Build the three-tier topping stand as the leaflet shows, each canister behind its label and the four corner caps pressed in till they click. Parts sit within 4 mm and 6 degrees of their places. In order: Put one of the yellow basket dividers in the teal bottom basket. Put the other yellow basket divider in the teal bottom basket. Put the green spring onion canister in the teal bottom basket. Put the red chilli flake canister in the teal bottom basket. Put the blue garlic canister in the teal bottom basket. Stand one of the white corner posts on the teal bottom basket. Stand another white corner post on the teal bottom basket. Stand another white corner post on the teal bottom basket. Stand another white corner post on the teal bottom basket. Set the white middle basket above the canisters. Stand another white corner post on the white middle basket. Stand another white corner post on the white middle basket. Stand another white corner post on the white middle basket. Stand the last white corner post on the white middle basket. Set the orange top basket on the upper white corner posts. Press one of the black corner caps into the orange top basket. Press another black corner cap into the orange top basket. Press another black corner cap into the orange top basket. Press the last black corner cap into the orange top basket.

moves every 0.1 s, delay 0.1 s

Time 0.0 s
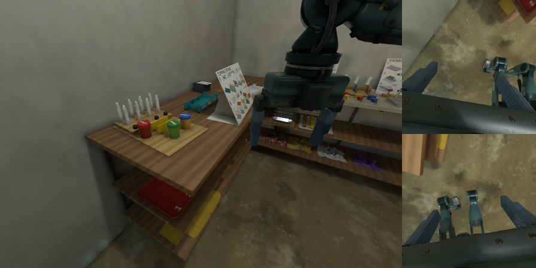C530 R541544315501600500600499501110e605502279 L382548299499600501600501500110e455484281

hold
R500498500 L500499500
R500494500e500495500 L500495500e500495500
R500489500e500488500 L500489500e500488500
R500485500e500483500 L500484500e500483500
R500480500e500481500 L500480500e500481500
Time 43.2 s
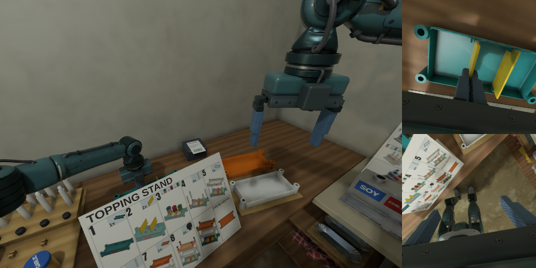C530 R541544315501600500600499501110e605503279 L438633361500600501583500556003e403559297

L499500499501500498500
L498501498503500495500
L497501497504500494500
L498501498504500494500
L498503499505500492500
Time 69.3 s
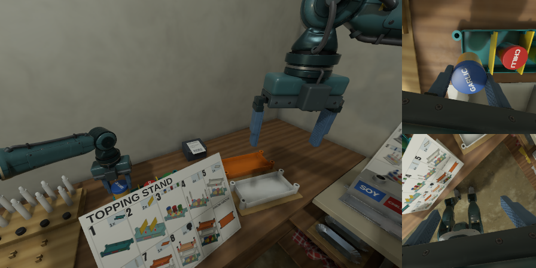C530 R541544315501600500600499501110e605503279 L428618352501600499594500535056e392549290

L502512503
hold
hold
hold
L499510500500500501500
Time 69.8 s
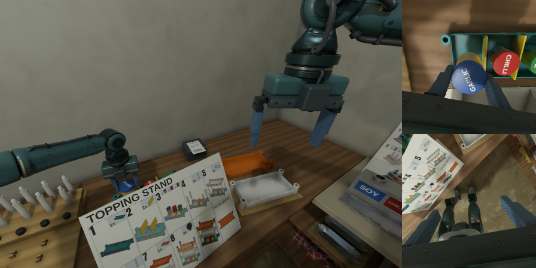C530 R541544315501600500600499501110e605503279 L429622354501600500594500535056e393551290

L498520500
L499527500
L500527500
L500521500
L499514500500500500511
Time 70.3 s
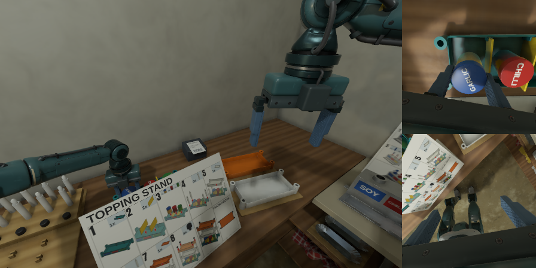C530 R541544315501600500600499501110e605503279 L429635354500600500594500535056e395557291

L500507500
hold
hold
L500498500500500500503
L500488500
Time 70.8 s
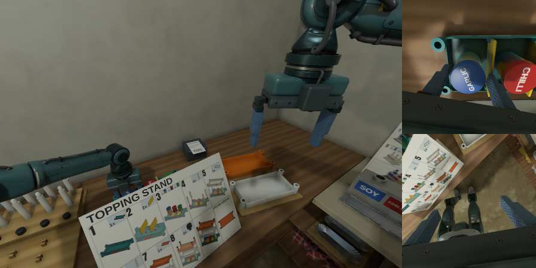C530 R541544315501600500600499501110e605503279 L429636354500600500594500535070e395558292

L498478500501499500474e494485499
L489474499503498502500e487483492
L477476498506496504500
L463485497509494505500
L451494496512492507500
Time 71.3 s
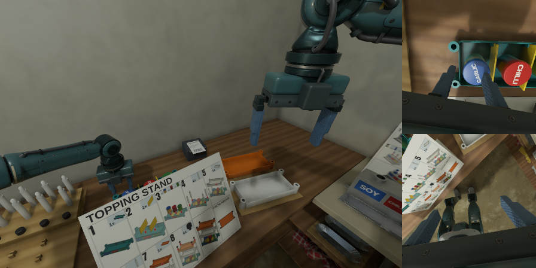C530 R541544315500600500600500501110e605503279 L419624353494599508591502541044e387550285

L446499495513491508500
L446499495514491508500
L446499496514492508500e479495469
L446498496513492508500
L447498495513491508500
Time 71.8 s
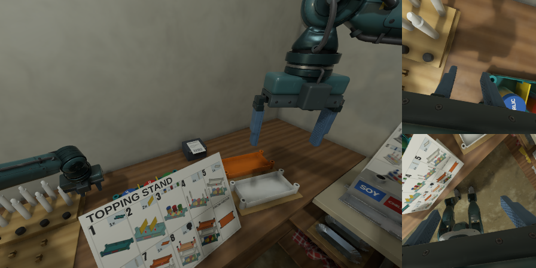C530 R541544315500600500600500501110e605503279 L393624351478593529584503554044e377549271

L449500495513491508500
L457503498512493507500
L466507502509495505500
L472515507505497503500
L477523511
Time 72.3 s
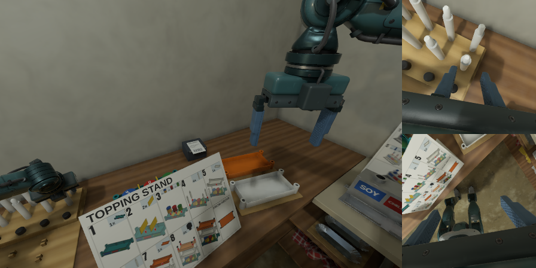C530 R541544315500600500600500501110e605503279 L367627350462582543575500566044e371551261

L484524512
L490519510e507505514
L495510505
L499502502
hold
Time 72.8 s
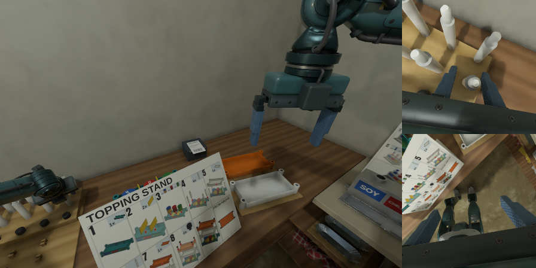C530 R541544315501600500600499501110e605503279 L362635354462582543575500566044e374553266

hold
L499502502500500500490
L498504504500500500460
L499503503500500500460
hold
hold
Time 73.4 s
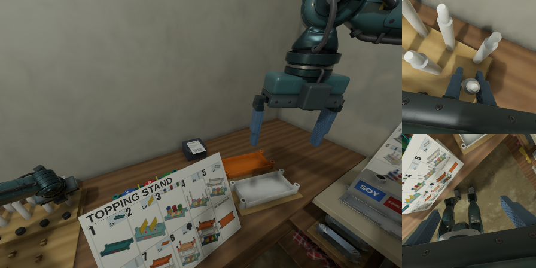C530 R541544315501600500600499501110e605503279 L362636355462582543575500566019e375554267

hold
hold
L500498500
L500488500
L502476500
L510467504
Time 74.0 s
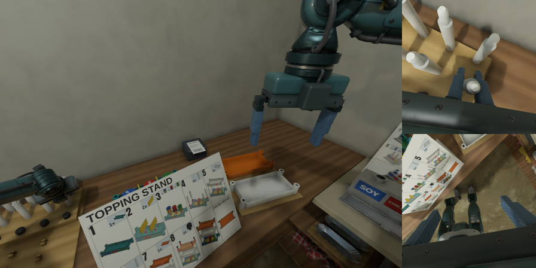C530 R541544315501600500600499501110e605503279 L362633355462582543575501566018e374552265

L521464509500502500500
L533475514500507500500
L542490518500512500500
L548497521500514500500e510498519
L551498521500514500500e512498521
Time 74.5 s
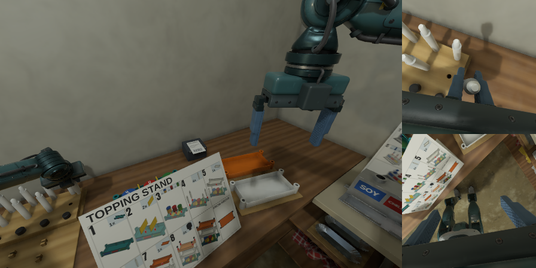C530 R541544315501600500600499501110e605503279 L375620361467582547582500558018e375550268

L553498521500513499500e515501524
L553499521500512499500e517502524
L552499522500512500500e519501525
L551499521500512500500
L552498521500513500500
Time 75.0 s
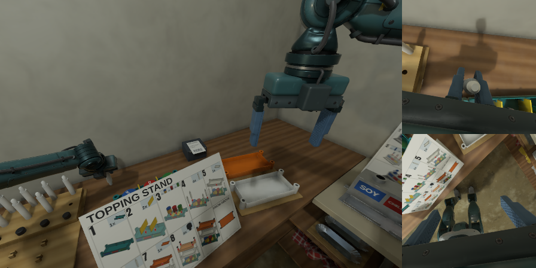C530 R541544315501600500600499501110e605503279 L407619374480582554594500534018e385550283

L552498521501513500500
L552499520501512500500
L552499521500512500500e530501524
L552498521500512500500e532500523
L552498520500512500500e534502522
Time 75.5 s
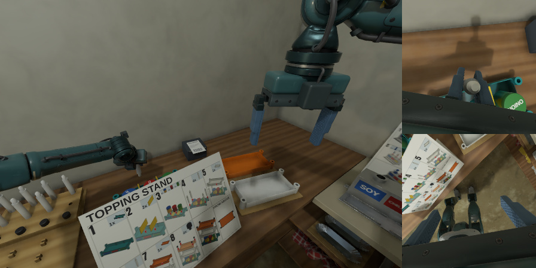C530 R541544315501600500600499501110e605502279 L435619386493582557599500511018e401552296

L552499520500513500500e535504519
L551498520500513500500e537504517
L547500518500512499500e536505514
L540504515500510500500
L525510510501506500500
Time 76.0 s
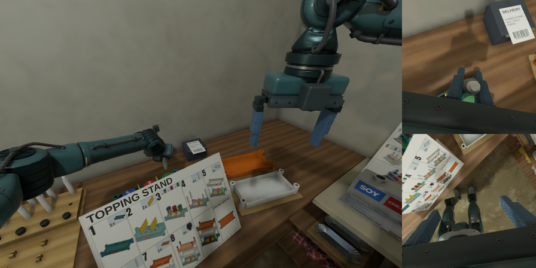C530 R541544315501600500600499501110e605503279 L460619396506582557599500490018e417554304

L512516505
L503512502
L501504500500500500500
hold
hold
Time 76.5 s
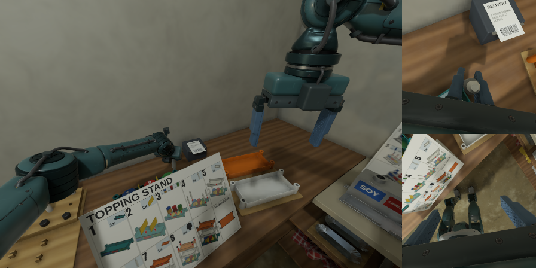C530 R541544315501600500600499501110e605503279 L468624399509582557599500484018e425558306

L500502500
L501504500
L501507500
L500509500
L500510500
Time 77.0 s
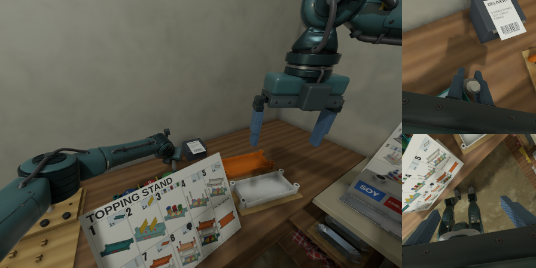C530 R541544315501600500600499501110e605503279 L468626399509582557599500485018e426560306

L500511500
L500508500
hold
hold
L500502500
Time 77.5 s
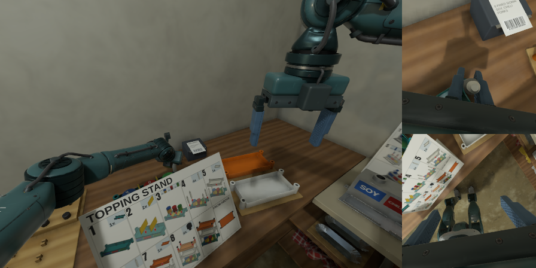C530 R541544315501600500600499501110e605503279 L468630399509582557599500485018e427562306

L500505501499500500511
hold
L500501500
hold
L499499499500500500515
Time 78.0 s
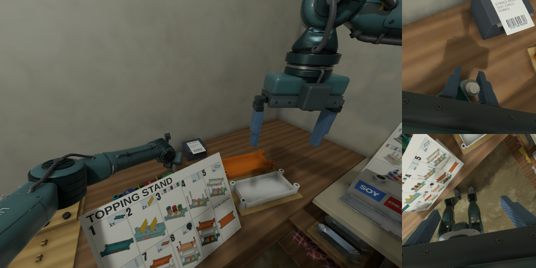C530 R541544315501600500600499501110e605503279 L468631399509582556599500485029e428562306

L498490493
L497479485
L493468476e464475494
L489463469e459473490
L483462465500498500500e458474486
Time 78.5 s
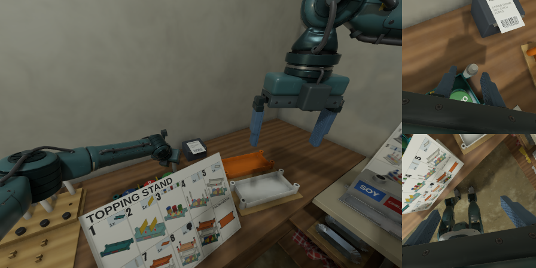C530 R541544315500600500600500501110e605503279 L465619389509582556599500485044e413553303

L478465462499497500500
L474470461496494500500
L470474460495491499500
L467477460495491499500
L465479460495492499500e466486470
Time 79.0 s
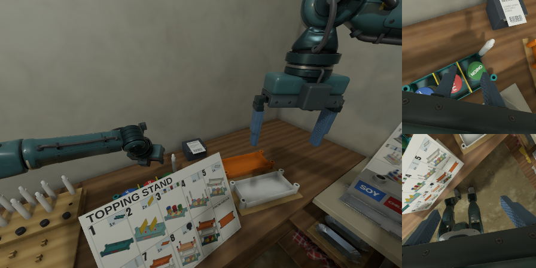C530 R541544315500600500600500501110e605503279 L450602368503585553600499496044e392544291

L464480461495492499500e468487468
L462481463495492500500e469490465
L459484465495491499500e472494463
L455486467495491499500e474496460
L452489471495491499500
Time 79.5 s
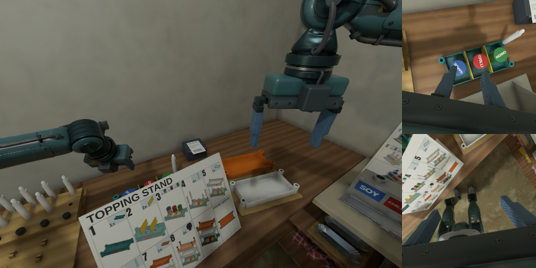C530 R541544315500600500600500501110e605502279 L432593349498588547599497510044e379539275

L450492475494491499500
L447497480494491500500
L445500486495490500500
L445504491495490499500
L444507495495491499500
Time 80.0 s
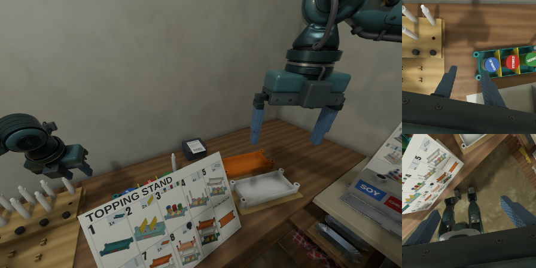C530 R541543315500600500600500501110e605502279 L400590338492593537596497529044e368541252

L444509499495492500500e497500487
L445512503496492500500
L447513505496492499500
L447516505496492499500
L450519507496491500500
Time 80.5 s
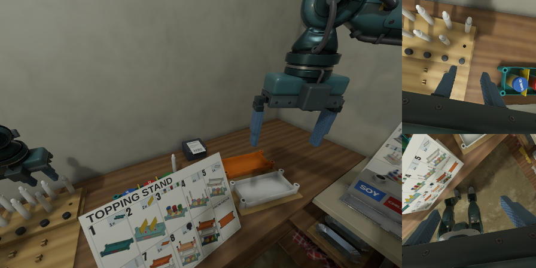C530 R541544315501600500600499501110e605503279 L370598339489596527590498544044e368542249

L455524507495491500500
L465529507497494500500
L474532508
L482535508e504504515
L488537508
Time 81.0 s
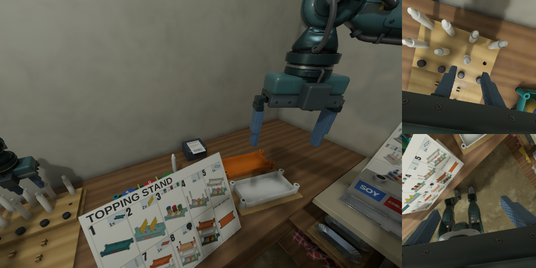C530 R541544315501600500600499501110e605503279 L352614343487597522586500552044e370545258

L492538508
L495539506
L497534506
L498525504
L499514502
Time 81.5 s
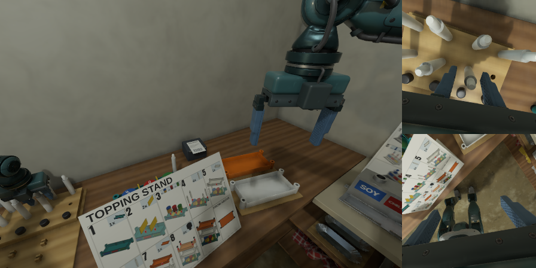C530 R541544315501600500600499501110e605502279 L349632346487597522586500552044e374551266

hold
hold
hold
hold
L500503502500500500490
L500506503500501500460
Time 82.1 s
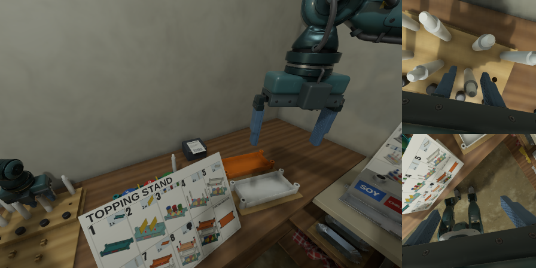C530 R541544315501600500600499501110e605502279 L349633346486597522586500552044e374551267

L501505502499501500460
L501502501500500500466
hold
hold
hold
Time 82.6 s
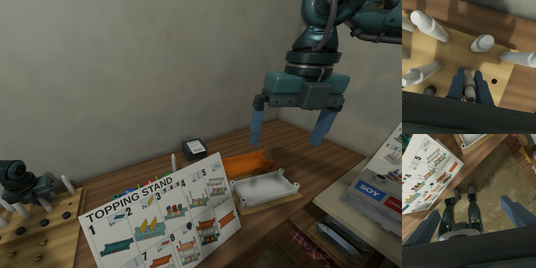C530 R541544315501600500600499501110e605502279 L349635347487597522586500551018e375552268

L500498500
L500488500
L502476501
L516471504500503500500
L532472507499507500500
L543478509499510500500e499490499
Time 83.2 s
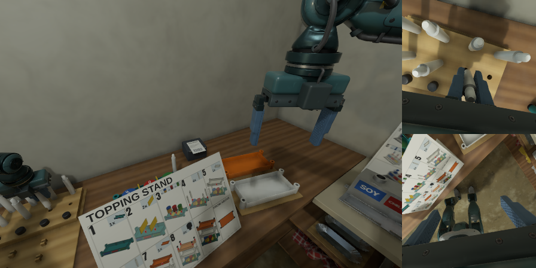C530 R541544315501600500600499501110e605502279 L354625348487597523588500548018e373548265

L550484511500512499500e501491503
L553487512500512499500e504493509
L553487511500512500500e505495510
L554488511500512500500e507496514
L553489512500512500500e509496516
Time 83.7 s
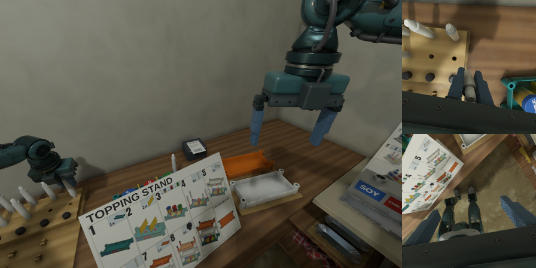C530 R541544315501600500600499501110e605503279 L382617354492597525596500528018e375545270

L553490512500512500500e511496519
L554491512500513499500e513497520
L554492512500512499500e516496522
L555493512500512500500
L554495511500513500500
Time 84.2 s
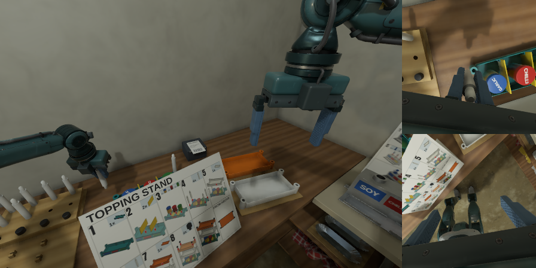C530 R541544315501600500600499501110e605502279 L411612361499597526600500505018e383542281

L554496511500513500500
L554497511500512500500
L554498512500512499500e528498524
L555500512500512499500
L555500512500512500500
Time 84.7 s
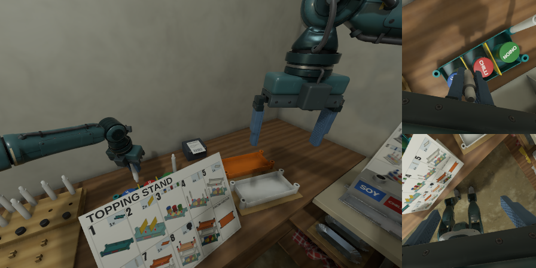C530 R541544315501600500600499501110e605502279 L441610368505597525598500481018e398543295

L555502511500513500500
L554502511501513500500
L553504511501513500500e538504517
L550506510500513500500e540505515
L540512508500510500500e535509511
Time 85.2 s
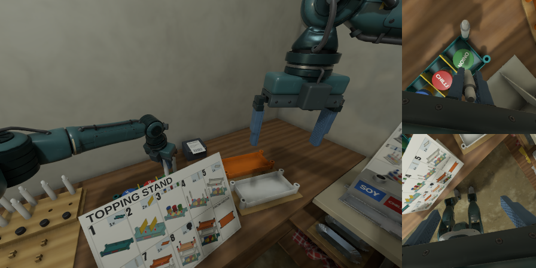C530 R541543315501600500600499501110e605502279 L471611374511597523591500458018e419545306

L530520506500506499500
L516524503
L506522501
L501514501
L500505500
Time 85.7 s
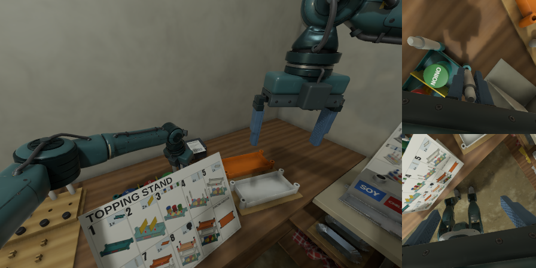C530 R541544315501600500600499501110e605502279 L482622376513597522587499451018e428552308

hold
hold
L499502501500500501500
L499504501
L500506500
